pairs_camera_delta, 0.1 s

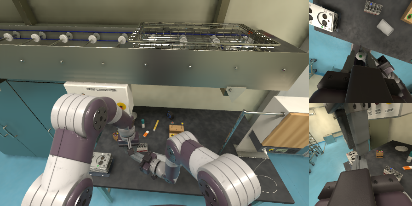R -114 279 740, -86 -23 46, 50 -57 66, 4. L -121 243 714, 0 75 66, 100 -6 7, 35. Base. Camera 957, 0 -75 -66

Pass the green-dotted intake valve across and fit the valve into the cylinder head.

R: position x=+0 y=+0 z=+0 grip=-4 | L: position x=+0 y=+0 z=+1 rotation rx=+0.0 ry=+0.1 rz=+0.1 grip=-14 | base forward=+0 left=+0 turn_left=+0.0
